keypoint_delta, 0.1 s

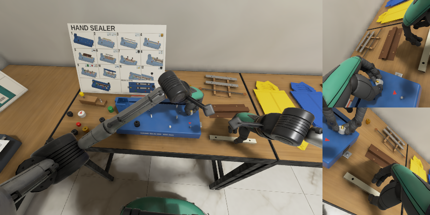R 264 460 227, -1 99 -12, 10 12 99, 27, tips 15 26 124, 24 68 125, 7 68 125, -10 40 66, -22 39 59. L 112 432 320, 2 100 1, -70 2 -72, 8, tips 15 -33 124, 24 -56 125, 6 -56 125, -10 -43 56, -22 -41 51. Base. Head 4 43. Camera 495, -1 79 62, 100 1 0

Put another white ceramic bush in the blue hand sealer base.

R500500500500500504499499495t500500500i500500500m500500500r500500500l500500500 L500502500502499503496500497t500501500i500499500m500499500r500500500l500500500 B500500500
